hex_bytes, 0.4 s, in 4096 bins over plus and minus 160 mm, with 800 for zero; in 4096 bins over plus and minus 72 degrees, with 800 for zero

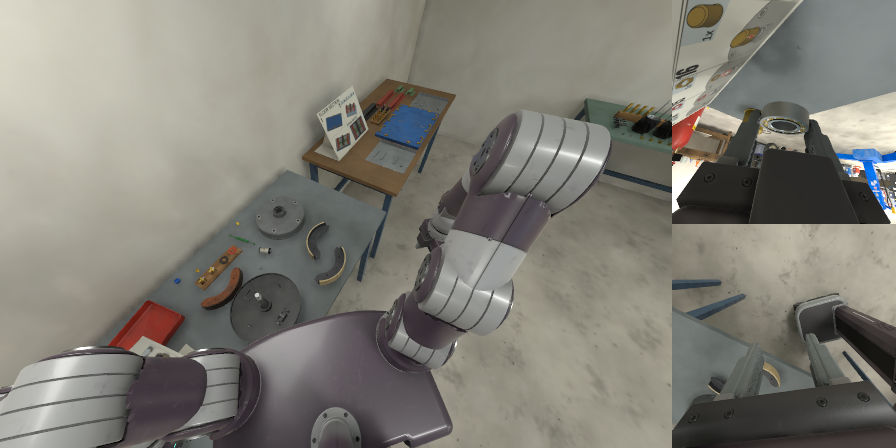R 270 600 327, 1 100 0, 17 0 -99, 54. L -425 827 -177, 4 81 -58, 99 2 10, 57. Base. Camera 913, 0 81 59, 100 0 0

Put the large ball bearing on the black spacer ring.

80C7F28078008008006C6A0C87F3B989E80C8DF8E3800800800
